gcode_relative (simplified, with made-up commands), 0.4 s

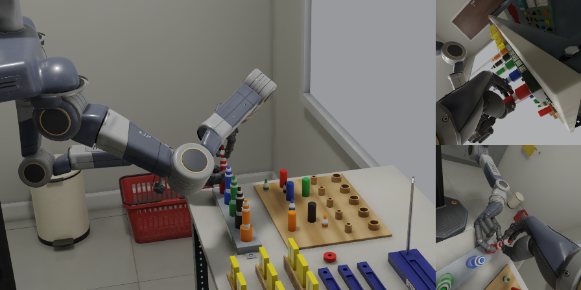R 510 -105 131, 0 2 -100, -30 95 1, 6, tips 16 36 123, 24 59 125, 6 56 125, -10 43 56, -22 42 51. L 501 -105 70, 93 -35 -5, 35 94 0, 13, tips 15 -31 124, 23 -59 125, 6 -59 125, -10 -42 56, -22 -42 51. Base. Camera -191 -1640 905, 37 83 -41, 91 -42 -4

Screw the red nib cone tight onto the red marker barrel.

T1 G91 G1 X0.1 Y1.5 Z-1.5 A0.0 B0.2 C24.0 S0.0
T2 G91 G1 X0.0 Y0.0 Z0.0 A0.0 B0.0 C0.0 S0.0
